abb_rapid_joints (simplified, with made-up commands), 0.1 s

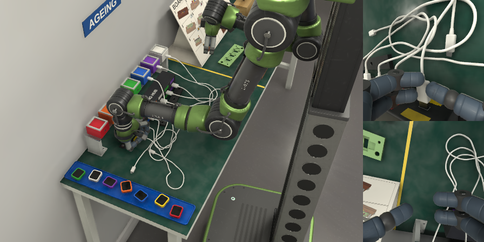R joints 0 -23 131 -39 -95 -105, 338 -288 156, 8 1 -100, -15 99 0, 23, tips 0 -21 129, 12 19 130, -12 19 130. L joints -4 9 80 -5 -90 -109, 479 130 39, -26 -53 -81, 28 76 -59, 5, tips 0 11 128, 12 -8 129, -12 -13 131. Torso joints 777. Base. Camera 36 1174 1292, 19 -67 -72, -96 -27 0
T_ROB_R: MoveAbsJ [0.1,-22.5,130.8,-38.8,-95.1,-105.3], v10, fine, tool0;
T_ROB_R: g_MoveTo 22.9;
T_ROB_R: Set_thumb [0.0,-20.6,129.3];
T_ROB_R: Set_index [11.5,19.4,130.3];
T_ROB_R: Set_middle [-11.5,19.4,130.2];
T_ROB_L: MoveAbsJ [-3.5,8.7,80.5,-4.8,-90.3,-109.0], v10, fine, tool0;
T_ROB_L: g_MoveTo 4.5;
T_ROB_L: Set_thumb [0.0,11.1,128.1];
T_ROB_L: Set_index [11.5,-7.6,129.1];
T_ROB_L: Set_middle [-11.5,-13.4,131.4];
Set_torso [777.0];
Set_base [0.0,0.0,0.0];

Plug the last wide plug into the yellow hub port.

T_ROB_R: Set_thumb [0.0,-20.5,129.3];
T_ROB_R: Set_index [11.5,19.3,130.4];
T_ROB_R: Set_middle [-11.5,19.1,130.2];
T_ROB_L: MoveAbsJ [-3.7,9.7,79.2,-4.9,-90.0,-108.7], v60, fine, tool0;
T_ROB_L: g_MoveTo 0.0;
T_ROB_L: Set_thumb [0.0,9.7,126.6];
T_ROB_L: Set_index [11.5,-7.4,129.2];
T_ROB_L: Set_middle [-11.5,-6.4,127.5];
Set_base [0.1,0.0,0.0];
